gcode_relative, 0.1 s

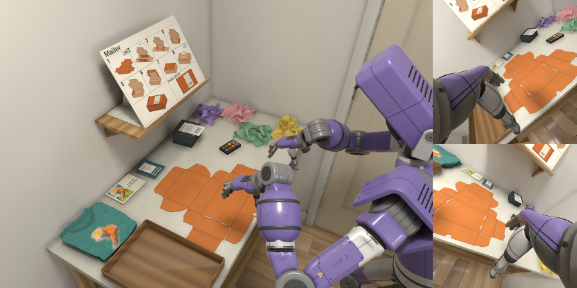R 483 -49 975, 0 0 -100, 100 0 0, 96, tips 15 -12 123, 21 106 124, 4 106 125, -13 107 122. L 458 261 1037, 0 0 -100, -100 0 0, 96, tips 15 12 123, 21 -106 124, 4 -106 125, -12 -107 122. Base. Camera 79 884 1875, 48 -60 -64, -78 -63 1

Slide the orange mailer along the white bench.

M100 (base) 9.6 -13.9 1.5
